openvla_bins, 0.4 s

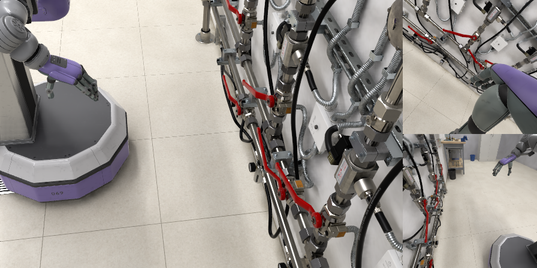R -339 -110 1156, -5 67 74, 99 -8 14, 93, tips 15 -10 122, 21 103 119, 4 105 123, -13 105 119, -28 101 98. Camera 1634, 5 -67 -74

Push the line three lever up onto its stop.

127 144 147 128 128 128 255 128 128 128 128 128 128 128 128 128 128 128 128 128 128 128
